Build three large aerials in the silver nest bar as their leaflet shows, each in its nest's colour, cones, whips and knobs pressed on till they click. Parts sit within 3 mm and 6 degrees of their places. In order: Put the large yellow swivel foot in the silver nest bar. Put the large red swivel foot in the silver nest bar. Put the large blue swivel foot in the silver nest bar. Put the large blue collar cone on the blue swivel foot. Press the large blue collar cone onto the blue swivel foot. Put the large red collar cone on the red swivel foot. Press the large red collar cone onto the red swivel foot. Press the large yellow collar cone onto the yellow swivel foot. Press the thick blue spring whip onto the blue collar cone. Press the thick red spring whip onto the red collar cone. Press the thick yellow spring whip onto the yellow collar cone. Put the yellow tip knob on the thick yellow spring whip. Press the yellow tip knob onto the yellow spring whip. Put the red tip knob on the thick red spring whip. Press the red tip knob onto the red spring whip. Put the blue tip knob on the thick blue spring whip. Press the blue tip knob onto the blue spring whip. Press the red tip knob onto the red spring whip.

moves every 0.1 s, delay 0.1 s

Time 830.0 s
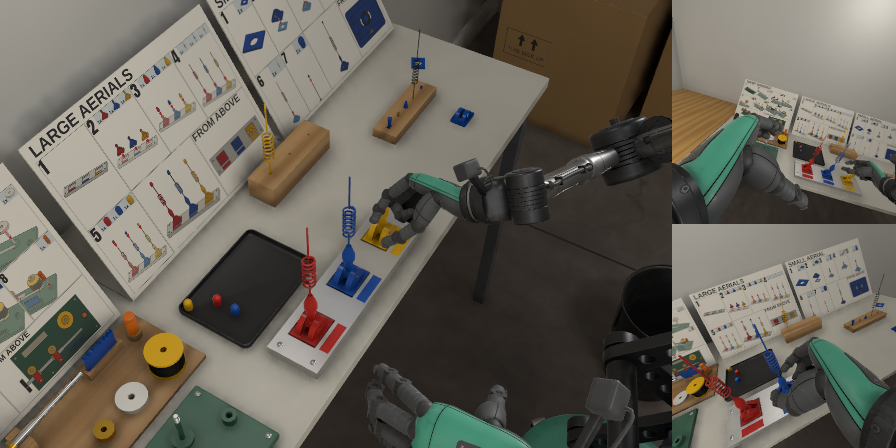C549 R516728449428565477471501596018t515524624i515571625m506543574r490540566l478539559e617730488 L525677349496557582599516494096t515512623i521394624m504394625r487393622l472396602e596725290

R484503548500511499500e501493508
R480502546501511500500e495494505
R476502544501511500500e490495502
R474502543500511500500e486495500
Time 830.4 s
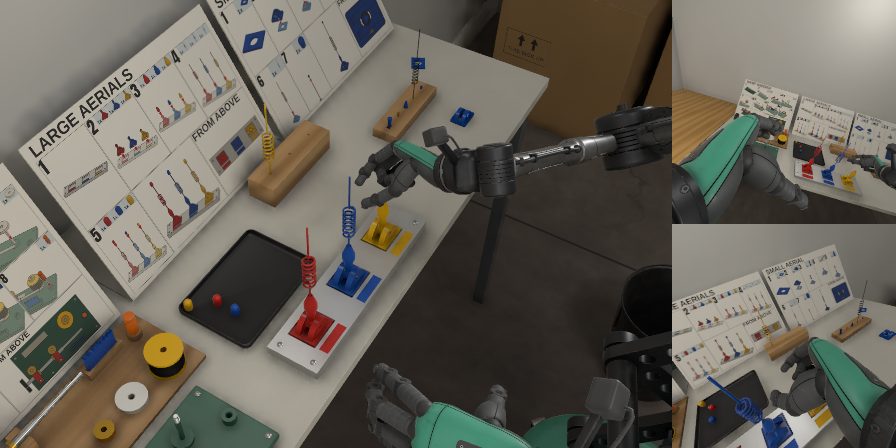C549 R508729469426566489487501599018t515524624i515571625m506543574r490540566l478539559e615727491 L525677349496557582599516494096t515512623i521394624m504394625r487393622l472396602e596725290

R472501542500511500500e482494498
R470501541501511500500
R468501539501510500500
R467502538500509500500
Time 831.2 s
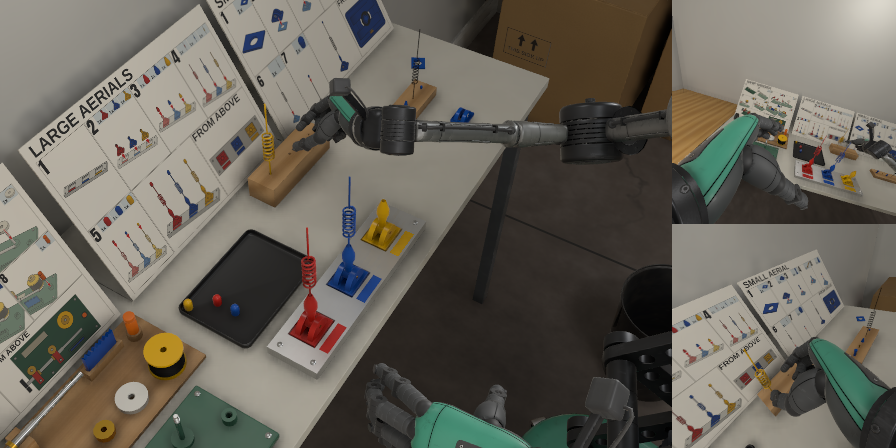C549 R484732499425566507510501599018t515524624i515571625m506543574r490540566l478539559e599721487 L525677349496557582599516494096t515512623i521394624m504394625r487393622l472396602e596725290

R491502506
R497501502
R499500500
hold
hold
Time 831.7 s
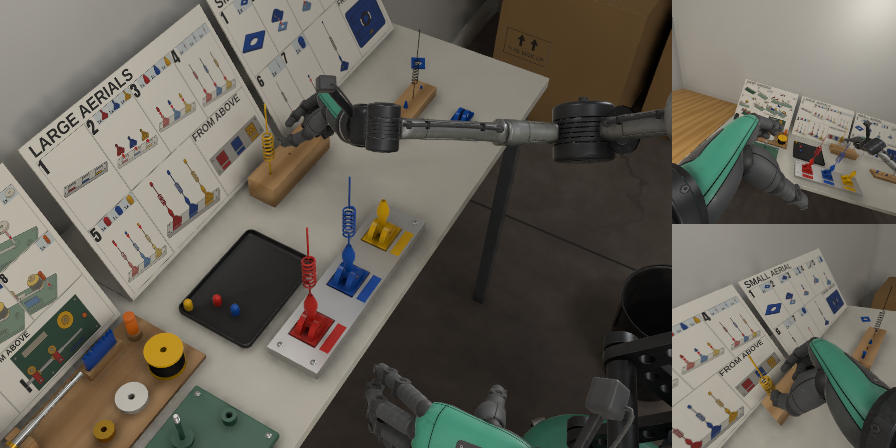C549 R480733502425566508511501599018t515524624i515571625m506543574r490540566l478539559e596720485 L525677349496557582599516494096t515512623i521394624m504394625r487393622l472396602e596725290

hold
R494505501
R488510502
R485512502
R486512502t500502500i500498500
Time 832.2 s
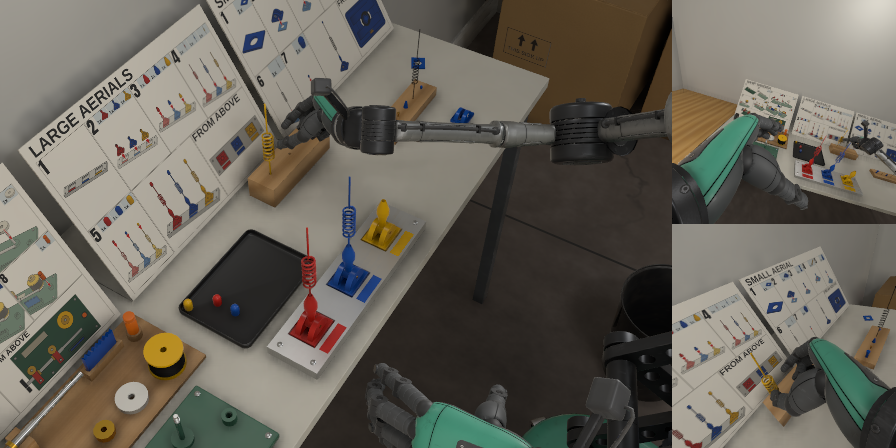C549 R477735502425566508511501599018t515524624i515571625m506543574r490540566l478539559e593719483 L525677349496557582599516494096t515512623i521394624m504394625r487393622l472396602e596725290

R487511501t500504500i500496500
R490509501t500504500i500496500
R494505500t500504500i500496500
Rt500504500i500496500
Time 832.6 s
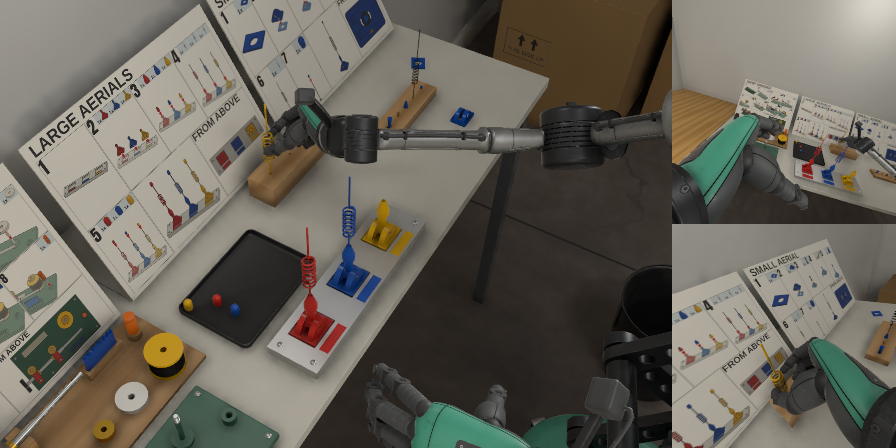C549 R472740503425566508511501599013t515527624i515567625m507543574r490540566l478539559e589718480 L525677349496557582599516494096t515512623i521394624m504394625r487393622l472396602e596725290

Ri500496500
Rt500503500i500495500
Rt499503500i500495500
Rt499504500i500495500
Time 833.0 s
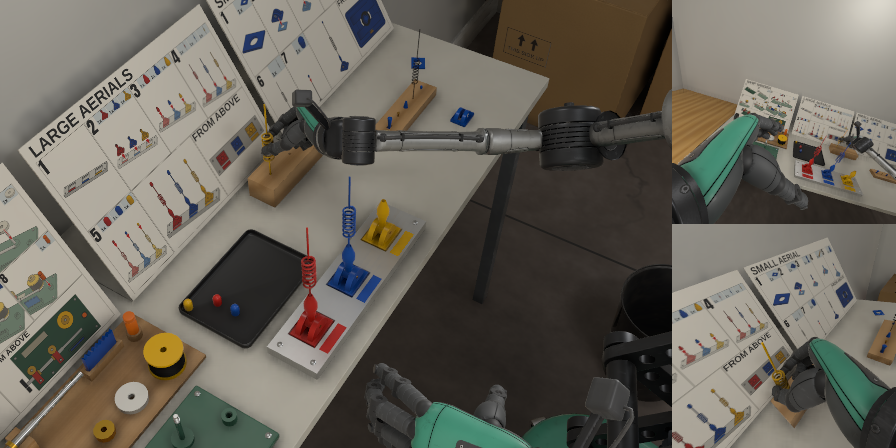C549 R471740503425566508511501599007t515531624i515563626m507543574r490540566l478539559e589718480 L525677349496557582599516494096t515512623i521394624m504394625r487393622l472396602e596725290

Rt500503499i500497499
Rt501508497i501492497m500500498r500500498l501500498
Rt501513496i502487495m500500497r500500497
Ri502487495m500500497r500500497l501500497
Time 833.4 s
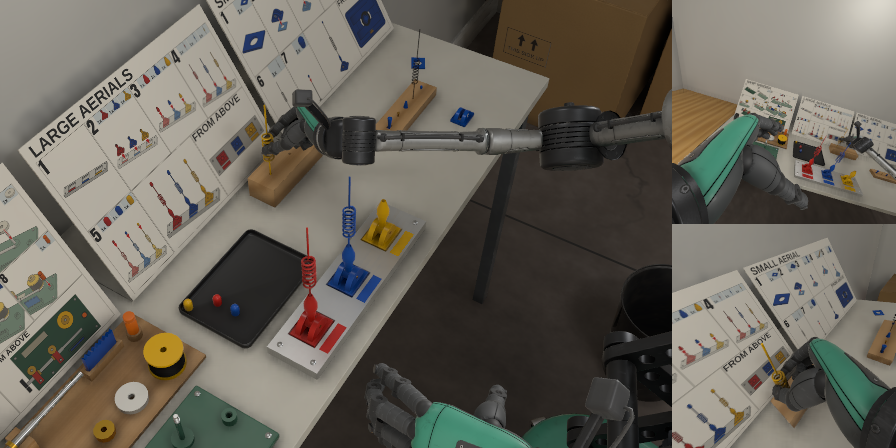C549 R472740503425566508511501599005t515532624i515561625m507543573r490540565l479539558e589718480 L525677349496557582599516494096t515512623i521394624m504394625r487393622l472396602e596725290

R500498500i502488496m500500497r500500497
R500491500t501510497i501490497m500500497r500500497l501500498
R500482500t501509498i501492498m500500497r500500497l501500498
R501477500t501508498m500500497r500500497l500500498
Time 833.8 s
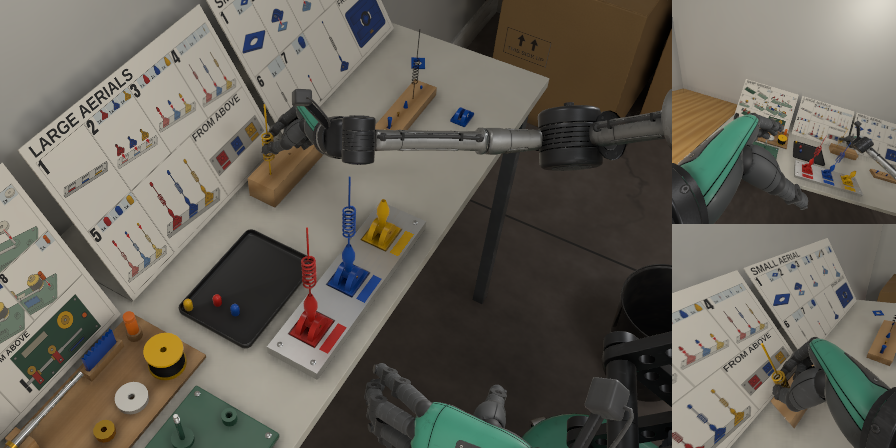C549 R471738503425566508511501599005t515532624i515561625m507544569r490540562l479539556e589717480 L524677349496557582599516494096t515512623i521394624m504394625r487393622l472396602e596725290

R502476500t501507498i501493498m500500497r500500497l500500498
R503473499500498500500m500500497l500500498e500493509
R507471497500495500500m500500497r500501498l500501498
R516474491500489500500t501506498i501494498m500501498
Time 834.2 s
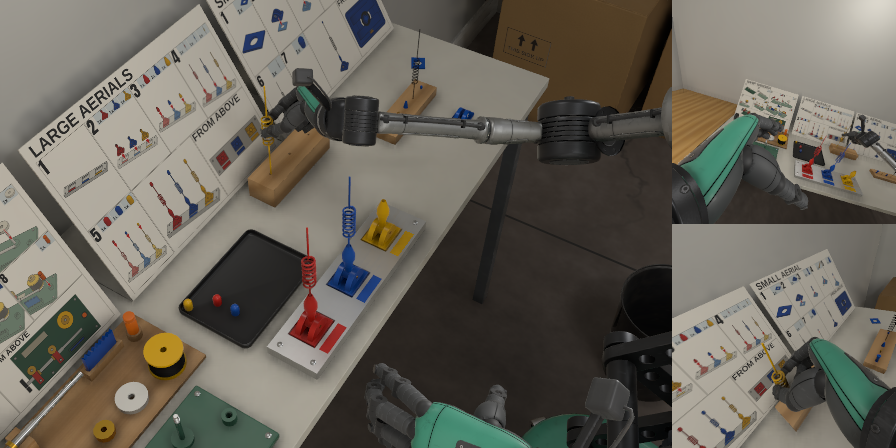C549 R472727503425565506509501600006t515532624i515561625m507544566r491540559l479539553e590715484 L524677349496557582599516494096t515512623i521394624m504394625r487393622l472396602e596725290

R526479485500485499500
R531484483499482500500r499502500l500501500
R532488482499481500500
R531491483499480499500m500500501e537499525
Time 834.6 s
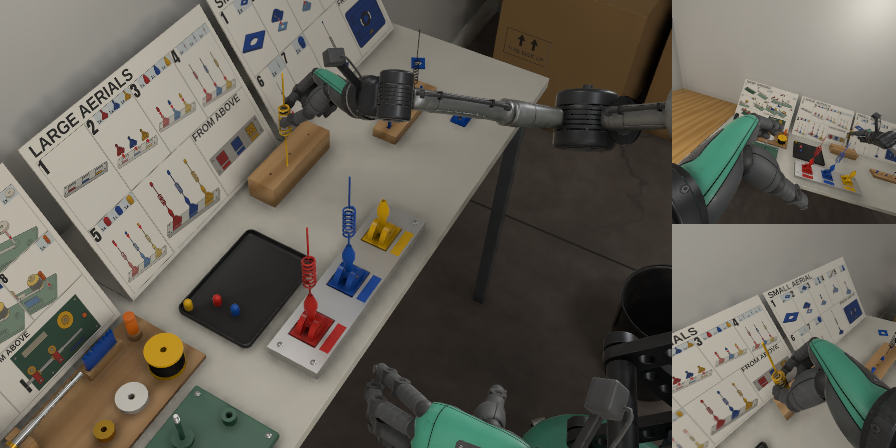C549 R483719496425566490487501599006t515532624i516561625m507545564r490542558l479541552e603718493 L525677349496557582599516494096t515512623i521394624m504394625r487393622l472396602e596725290

R529493483499480499500e536495524
R529493484499480500500e535493523
R529494484499480500500e535491521
R529494484499480499500e534487520
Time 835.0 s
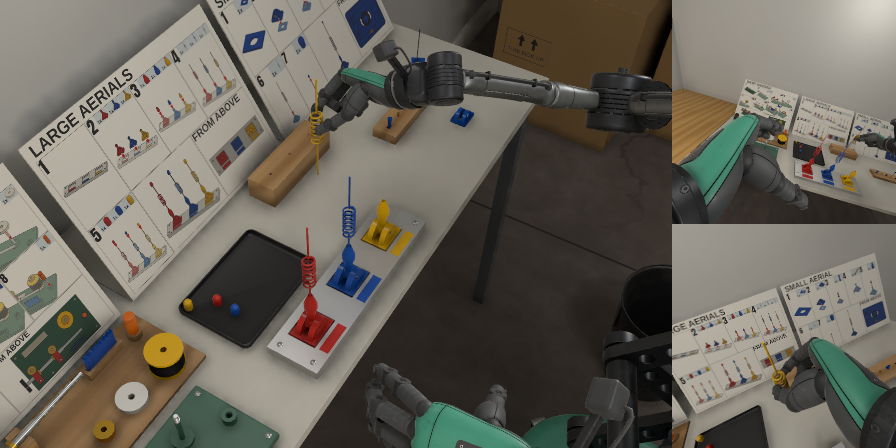C549 R496716488432566469460502592006t515532624i516561625m507545565r490543558l478541552e617715503 L525677349496557582599516494096t515512623i521394624m504394625r487393622l472396602e596725290

R530493483499480499500
R532493482499481499500
R532494482499482500500
R529495484499484500500
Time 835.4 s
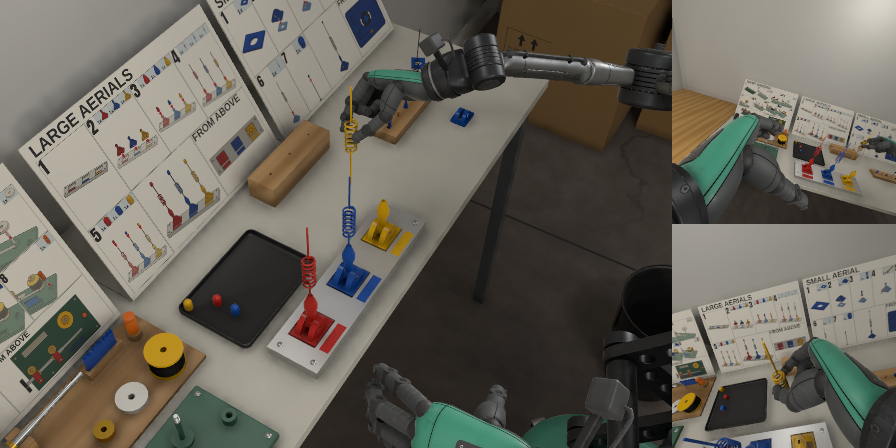C549 R507713481442566453439503579006t515532624i516561625m507545565r490543558l478541552e628710508 L525677349496557582599516494096t515512623i521394624m504394625r487393622l472396602e596725290

R525497486499488500500
R517501490499493499500
R509505494499496499500
R503505498500498500500
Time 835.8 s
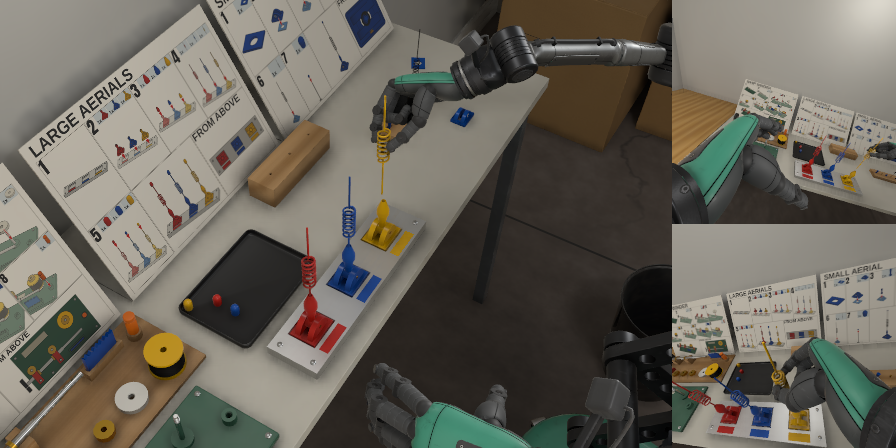C549 R519712474451566443426503567006t515532624i516561625m507545565r490543558l478541552e639703513 L525677349496557582599516494096t515512623i521394624m504394625r487393622l472396602e596725290

R501503500500499500500
hold
R500500500
hold
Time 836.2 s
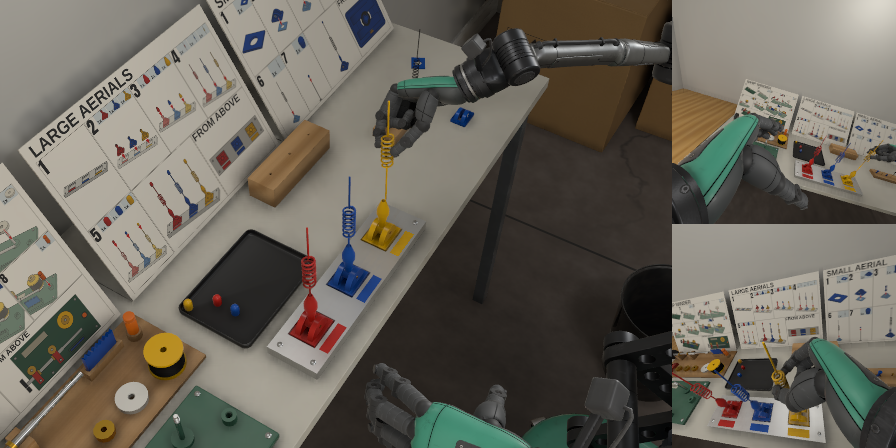C549 R519714474452566442425503566006t515532624i516561625m507545565r490543558l478541552e639703513 L525677349496557582599516494096t515512623i521394624m504394625r487393622l472396602e596725290

hold
R500500500501500501500
R500500501503500502500
hold
hold
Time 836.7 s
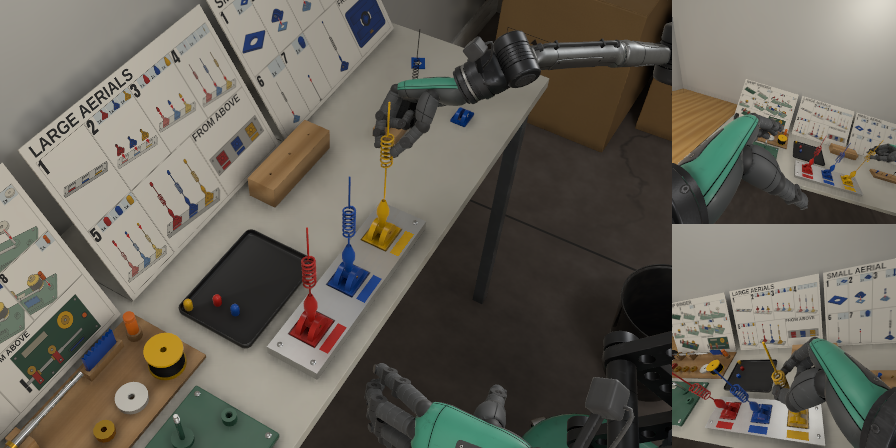C549 R519714474451567444425500566006t515532624i516561625m507545565r490543558l478541552e639703513 L525677349496557582599516494096t515512623i521394624m504394625r487393622l472396602e596725290

hold
R500502500
R500504500
R500504500
R500503500500500501500
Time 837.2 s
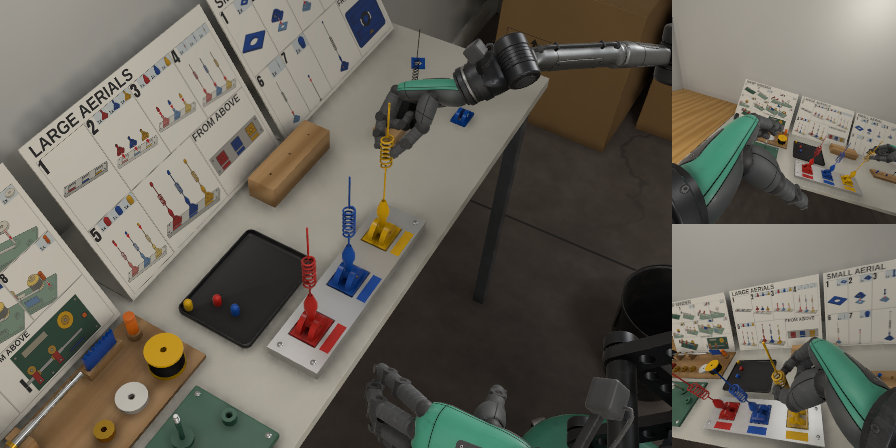C549 R519715474451567444425500566006t515532624i516561625m507545565r490543558l478541552e640704512 L525677349496557582599516494096t515512623i521394624m504394625r487393622l472396602e596725290

R500503500
R500504499
R500505500
R501506500
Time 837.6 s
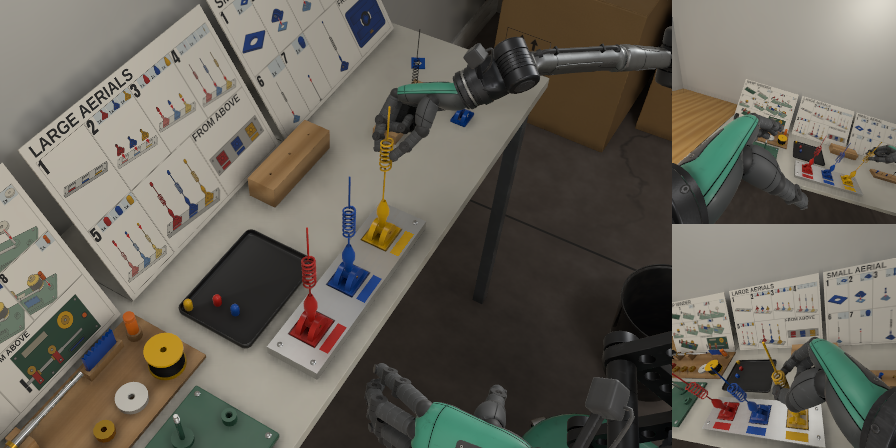C549 R519717474450566444425500566006t515532624i516561625m507545565r490543558l478541552e640705512 L525677349496557582599516494096t515512623i521394624m504394625r487393622l472396602e596725290

R501504500
hold
hold
R500507500t502514496i502486496m500500501r500499501l500500501e501499500
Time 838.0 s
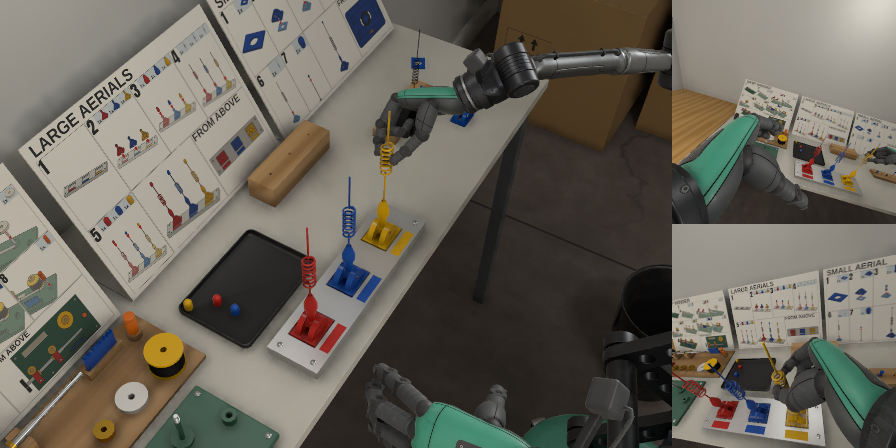C549 R519718474450566444425500566006t515532624i516561625m507545565r490543558l478541552e641705512 L525677349496557582599516494096t515512623i521394624m504394625r487393622l472396602e596725290

R500515500t503526490i505475489
R501519501t505535483i507466482m499500500r500500499
R501519501m500500499l500500499
R501515500t504535483m500500498r500501498
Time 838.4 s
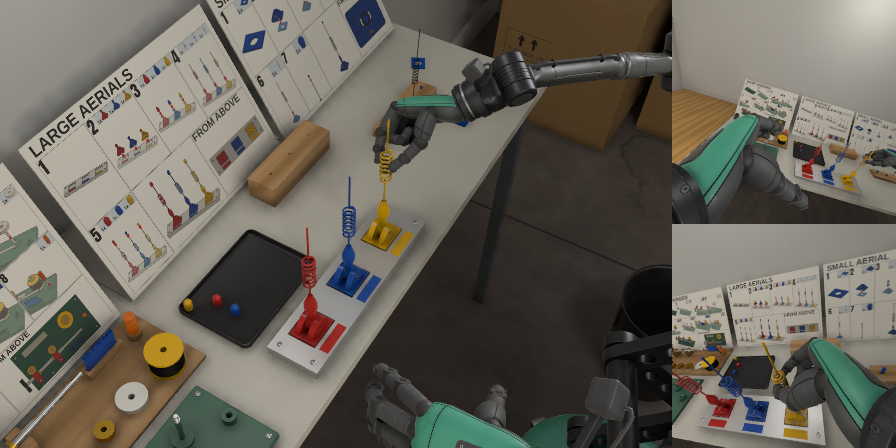C549 R519724475450566444425500566004t516534624i516560625m506544565r490542558l478541553e642707511 L525677349496557582599516494096t515512623i521394624m504394625r487393622l472396602e596725290

R500511500500500499500i507466482l500501498
R500507500r500501499
R500506500
R501509500
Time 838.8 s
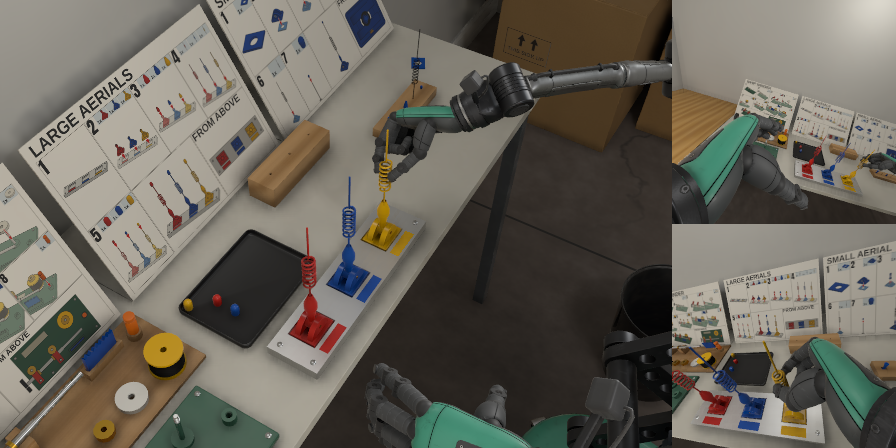C549 R519728474451567444425500566004t516534624i516560625m507544564r490543556l478542551e642708510 L525677349496557582599516494096t515512623i521394624m504394625r487393622l472396602e596725290

R501511500
R500513500
R500515500
R500514500
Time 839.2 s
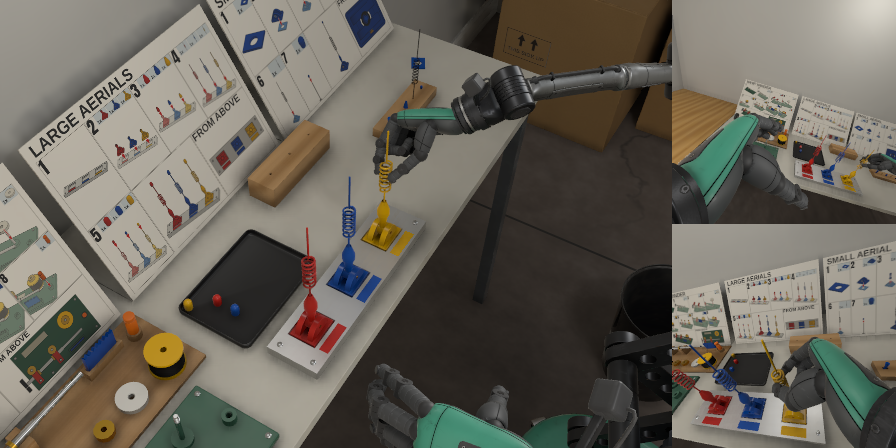C549 R519729474450566444425499566004t518534623i516560625m507544564r490543556l478542551e643709509 L525677349496557582599516494096t515512623i521394624m504394625r487393622l472396602e596725290

hold
hold
R500509500
R500504500
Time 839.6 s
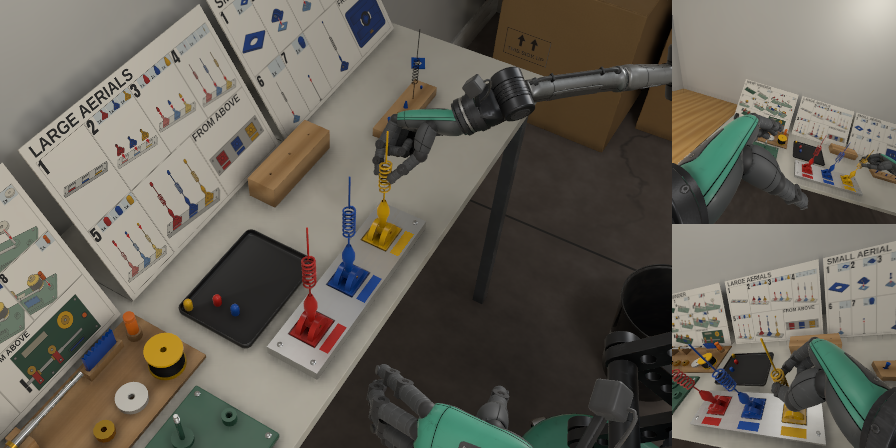C549 R519729474450566444425499566004t518534623i516560625m507544564r490543556l478542551e643709509 L525677349496557582599516494096t515512623i521394624m504394625r487393622l472396602e596725290

R500500500
R500497500
R500497500
hold
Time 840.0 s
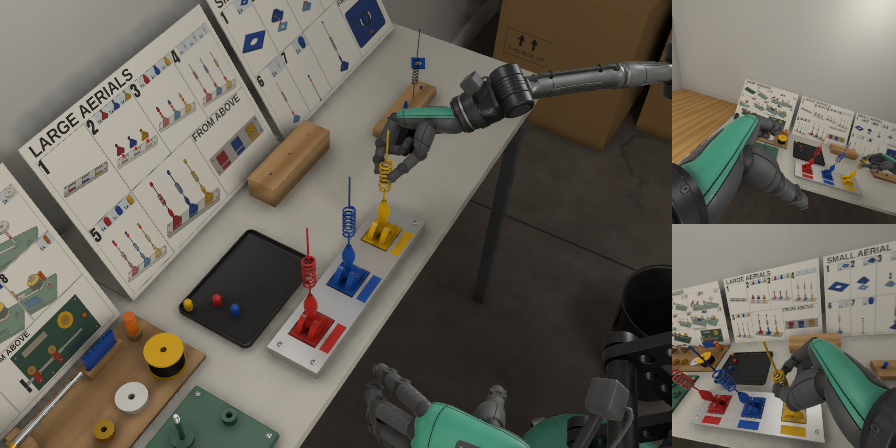C549 R519728475451567444425500566004t516534623i516560625m507544564r490543556l478542551e643708510 L524677349496557582599516494096t515512623i521394624m504394625r487393622l472396602e596725290

R500498500
hold
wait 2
R500501500t502518494i503481493
R500502500t499500500i500499500
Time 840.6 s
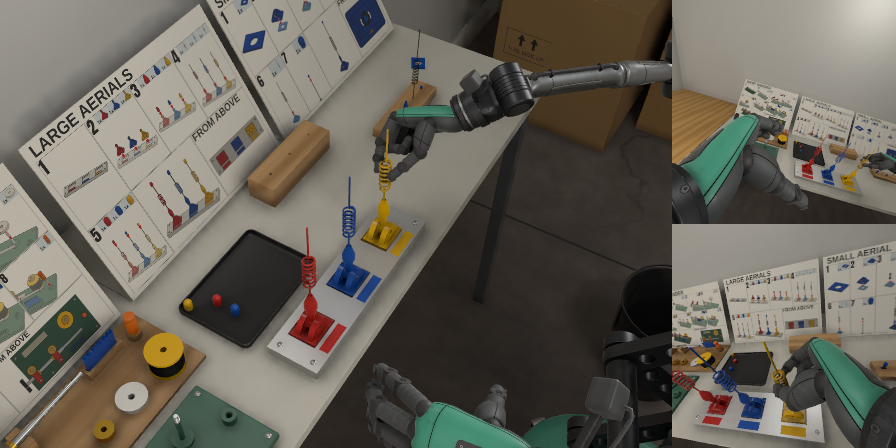C549 R519728475451567444425500566004t516534623i516560625m507544564r490543556l478542551e642708510 L525677349496557582599516494096t515512623i521394624m504394625r487393622l472396602e596725290

Rt500499500i500501500
Rt500499500i500502500
Rt500499499
R501500501t500498500i500502500
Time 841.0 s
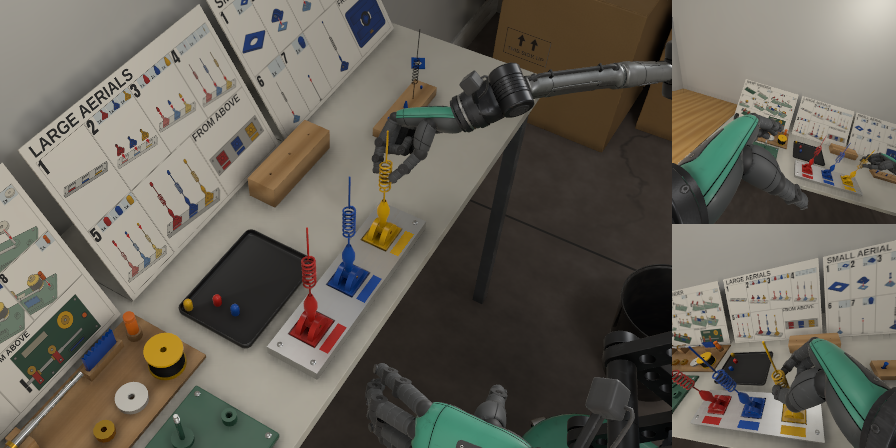C549 R519728475451567444425500566008t516531624i515563626m507544564r490543556l478542551e642708510 L525677349496557582599516494096t515512623i521394624m504394625r487393622l472396602e596725290

R505495505t500492500i500508500m500500502r500498503l501498502
R508488509i500507500m500499507r500499503l500499503
R509482512i500504500r500498507l501498506
R508476511500499500500t499498501m499500506l500499504e508473511
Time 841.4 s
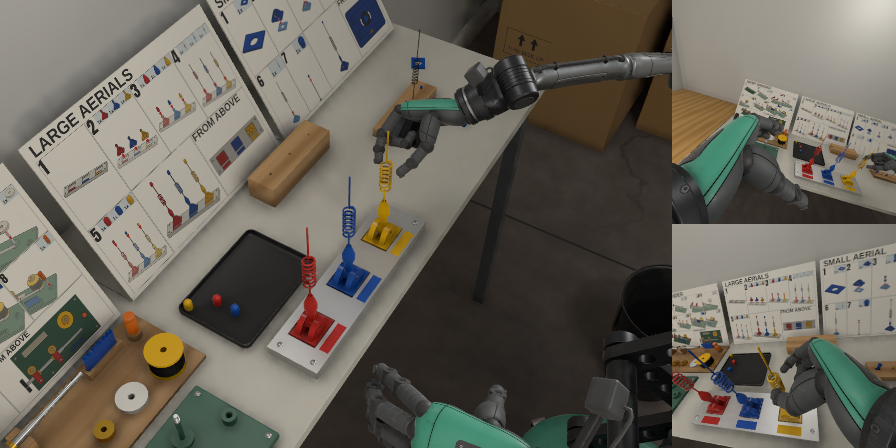C549 R522724478451567444425500566018t516524624i515570626m507543569r490541560l478540554e645703512 L525677349496557582599516494096t515512623i521394624m504394625r487393622l472396602e596725290

R504466508500497500500m499500504r500500504
R499456503500495500500r500500502l500500502
R496451497501494500500m500500502r500500502
R497452489501493499500
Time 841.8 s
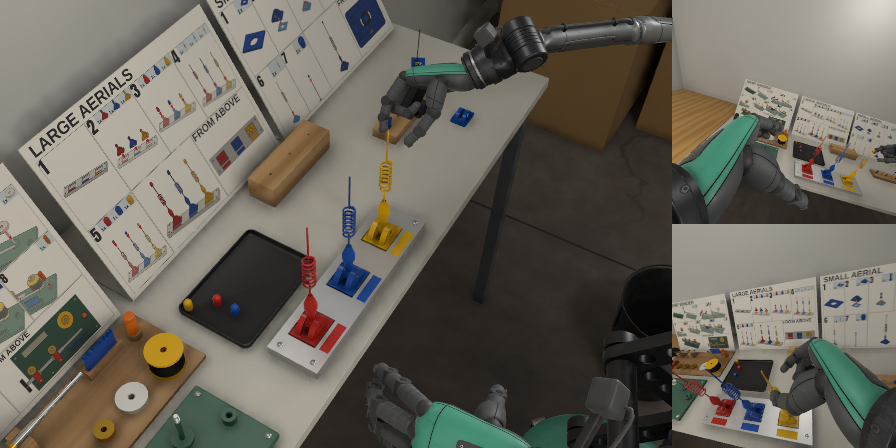C549 R522707479454567442421500562019t515523625i516570626m506543573r490541565l478540558e644690517 L525677349496557582599516494096t515512623i521394624m504394625r487393622l472396602e596725290

R498457479500493499500m500500501l501500501
R498464470500494500500
R495475463500495500500
R492485461501495500500l500500501
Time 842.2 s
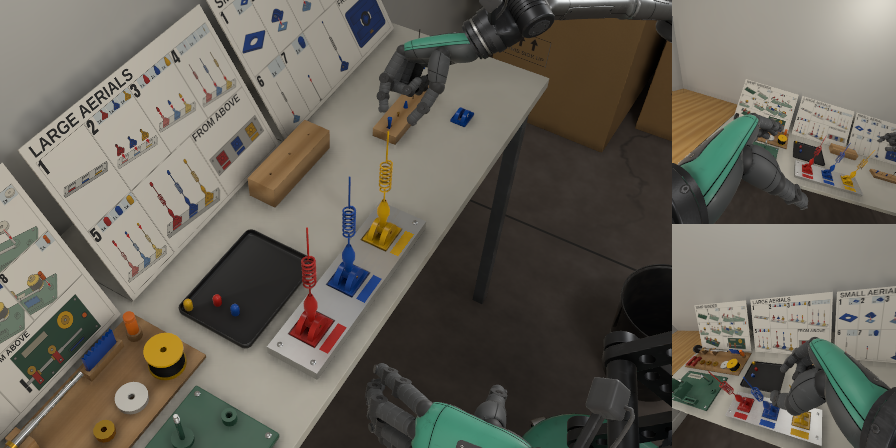C549 R521692467460568438416501555019t515523625i516570626m506543574r490541566l479540559e634690517 L525677349496557582599516494096t515512623i521394624m504394625r487393622l472396602e596725290

R491492468
R492495478
R496497489
R499499496
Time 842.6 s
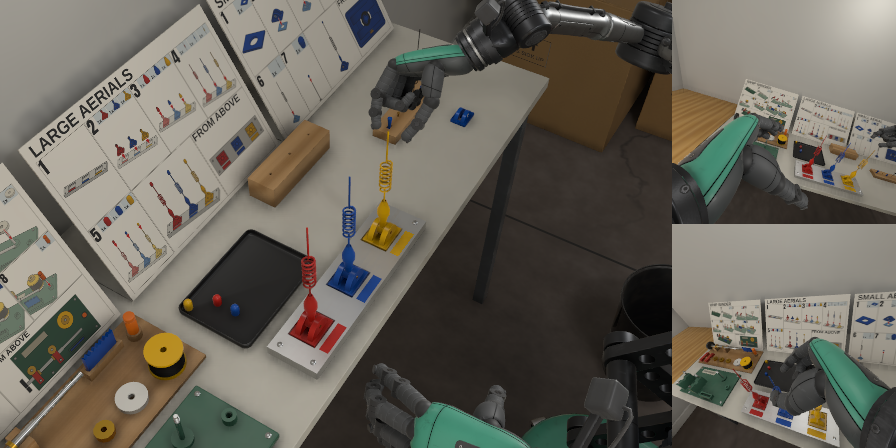C549 R518690457462568438415500553019t515523625i516570626m506543574r490541566l478540560e623697514 L524677349496557582599516494096t515512623i521394624m504394625r487393622l472396602e596725290

R500500499
hold
hold
hold
B504496500
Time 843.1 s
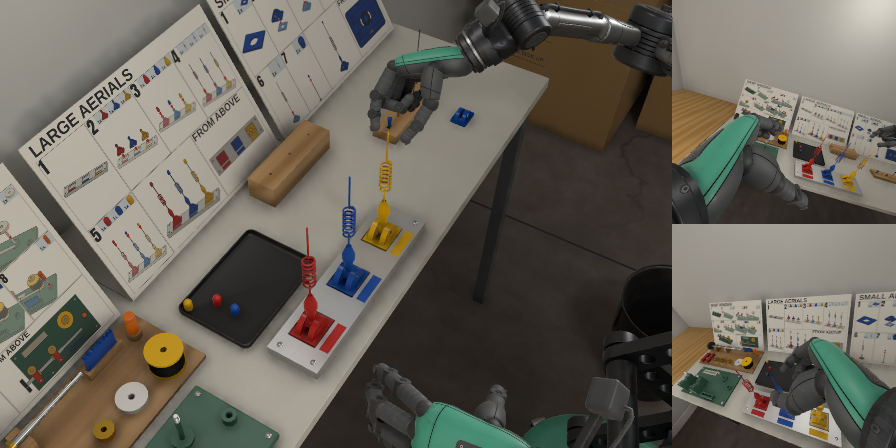C549 R518690457462568438415500553019t515523625i516570626m506543574r490541566l478540560e623697514 L525677349496557582599516494096t515512623i521394624m504394625r487393622l472396602e596725290

B511490500
B520483500
B527478500
B533472500
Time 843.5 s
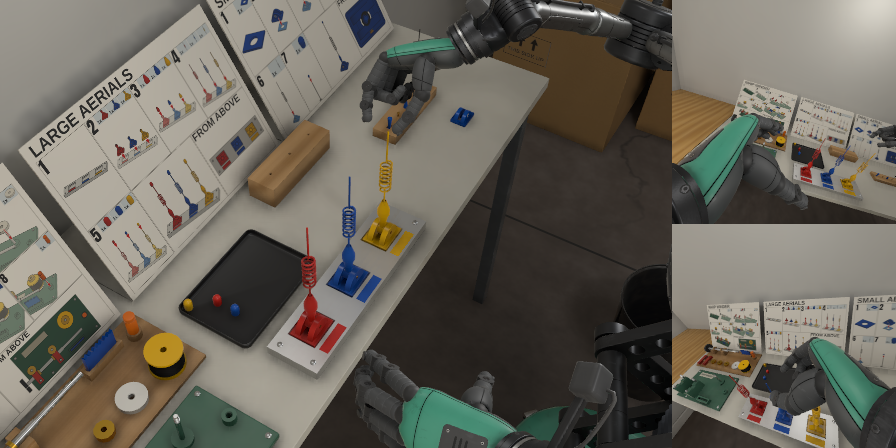C549 R513690465461568438415500553019t515523625i516570626m506543574r490541566l478540560e617697522 L519677357495557582599516494096t515512623i521394624m504394625r487393622l472396602e590725298

B537468500
B539466500
B540465500
B540466500
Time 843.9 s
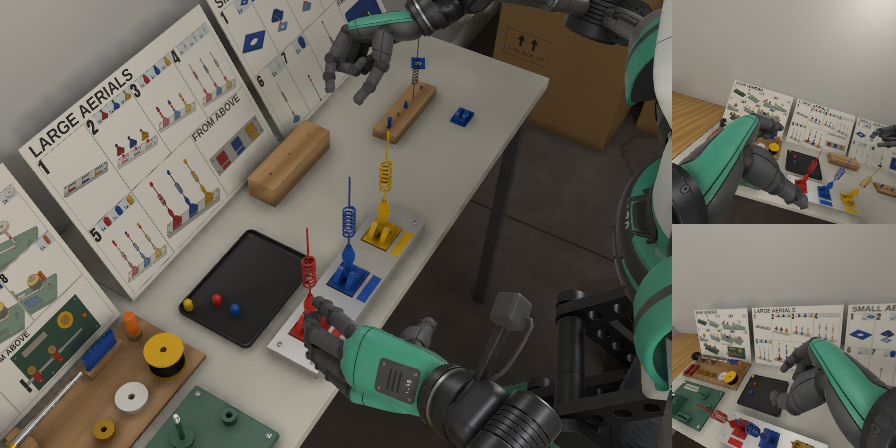C549 R501690480461568438415500553019t515523625i516570626m506543574r490541566l478540560e607697534 L507677372496557582599516494096t515512623i521394624m504394625r487393622l472396602e581725310

B538468500
B534471500
B528476500
B521482500
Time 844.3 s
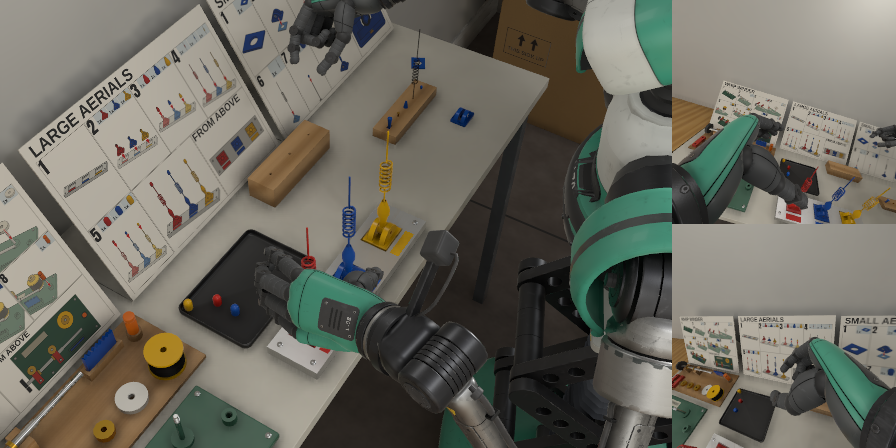C549 R488690496462568438415500553019t515523625i516570626m506543574r490541566l478540560e595697551 L494677388496557582599516494096t515512623i521394624m504394625r487393622l472396602e568725327

B512489500
hold
hold
hold
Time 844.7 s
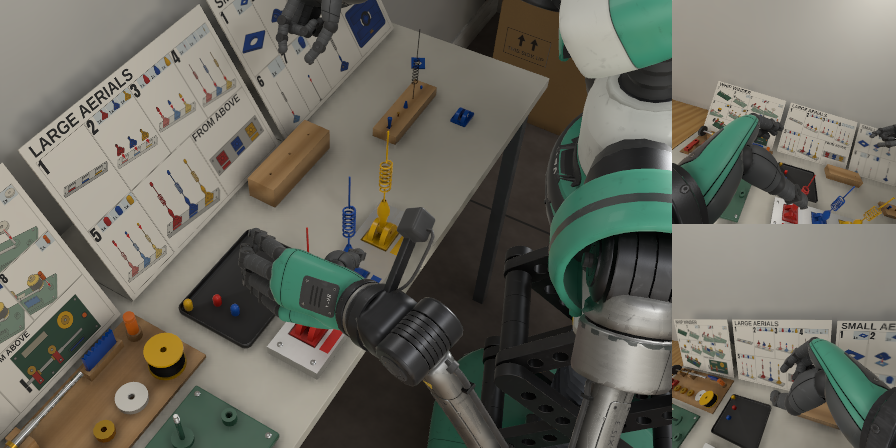C549 R485690501462568438415500553019t515523625i516570626m506543574r490541566l478540560e590697557 L491677393496557582599516494096t515512623i521394624m504394625r487393622l472396602e563725333

hold
hold
hold
hold
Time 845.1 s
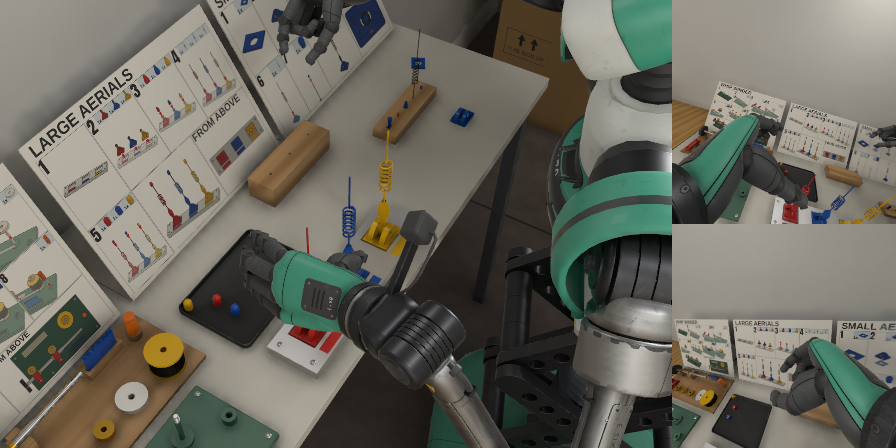C549 R485690500462568438415500553019t515523625i516570626m506543574r490541566l478540560e590697557 L491677392496557582599516494096t515512623i521394624m504394625r487393622l472396602e563725333

hold
R496506492
R490514485
R484521478
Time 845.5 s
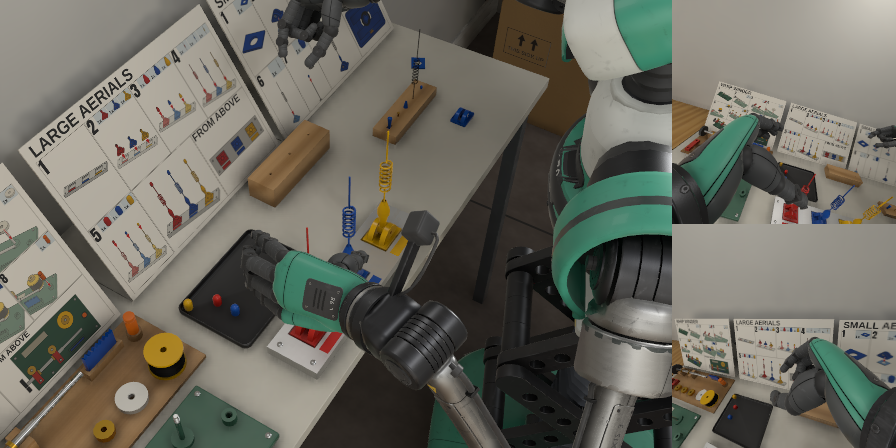C549 R484693497462568438415500553019t515523625i516570626m506543574r490541566l478540560e587699555 L492677392496557582599516494096t515512623i521394624m504394625r487393622l472396602e563725333

R480526473t500504500i499497500
R478531468t500509498i500493498
R477533467t500503500i500497500
R476534468
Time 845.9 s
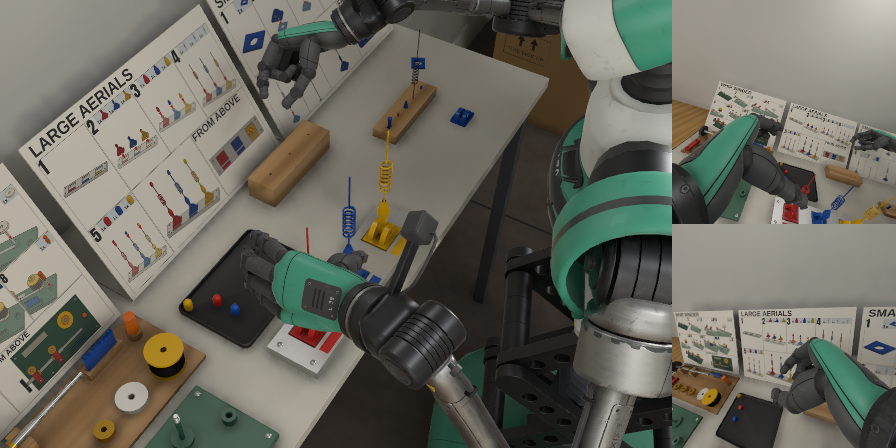C549 R474705485462568438415500552010t515529624i515565625m506543574r490541566l478540560e577709547 L492677392496557582599516494096t515512623i521394624m504394625r487393622l472396602e563725333

R476535469
R476536470t500499500
R475536471
R475537472e483514475
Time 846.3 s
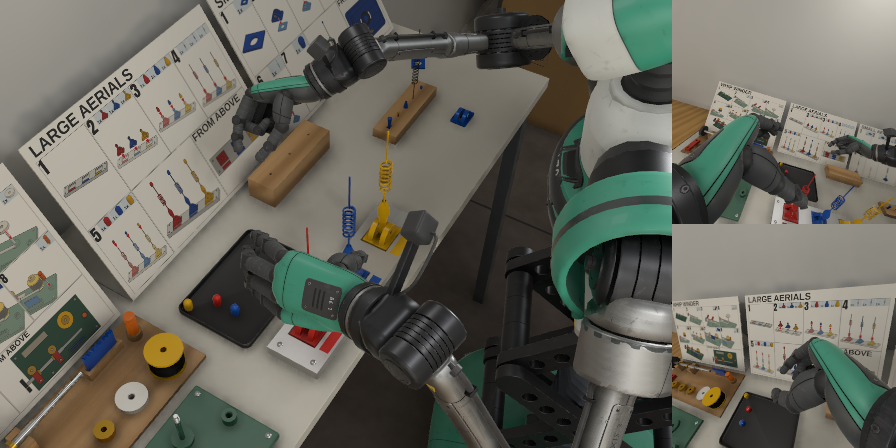C549 R465718473462568438415501552013t515527625i515567626m506543574r490541566l478540560e571716539 L492677392496557582599516494096t515512623i521394624m504394625r487393622l472396602e563725333

R475537472500498500500
R475538473502494500500
R475538474503489499500
R474538475504486498500
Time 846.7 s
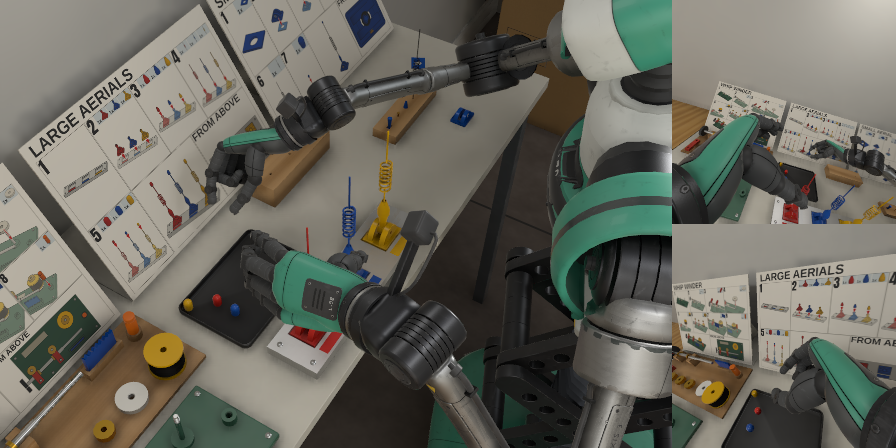C549 R454736460469570436410500545013t515527624i515567626m506543574r490541566l478540560e561720526 L492677392496557582599516494096t515512623i521394624m504394625r487393622l472396602e563725333

R474537476504485498500
R476536477504486499500
R478533480504488500500
R484525485503492500500
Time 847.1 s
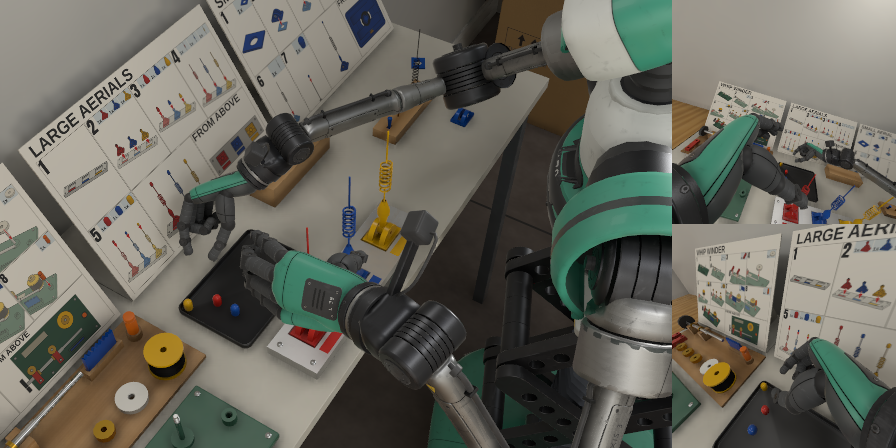C549 R444752449484575435403501525013t515527624i515567626m506543574r490541566l478540560e551717515 L492677392496557582599516494096t515512623i521394624m504394625r487393622l472396602e563725333

R490517490501495500500
R495509495
R497504499
hold
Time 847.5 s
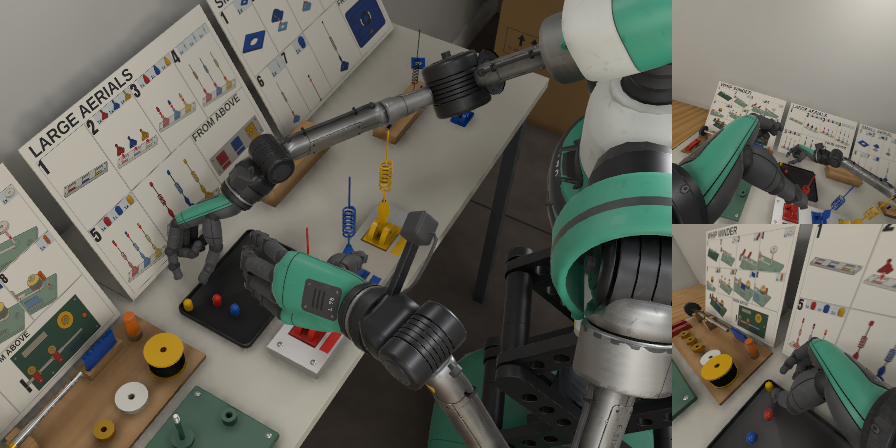C549 R441757446487575435402500520013t515527624i515567626m506543574r490541566l478540560e548716510 L492677392496557582599516494096t515512623i521394624m504394625r487393622l472396602e563725333

hold
hold
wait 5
R499506496
R498511491
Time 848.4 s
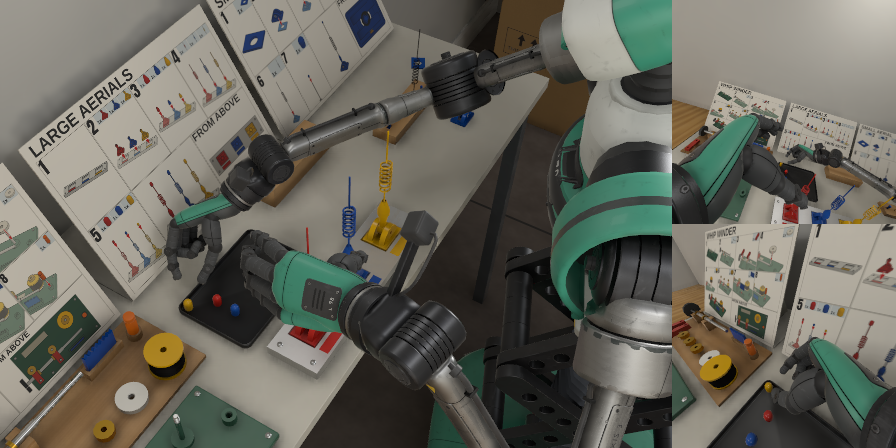C549 R441758446487575435402500521013t515527624i515567626m506543574r490541566l478540560e548716509 L492677392496557582599516494096t515512623i521394624m504394625r487393622l472396602e563725333

R498514488
R498513489501500500500t500503500i500496500
R498512491t500506500i500494500
R498509492i500494500
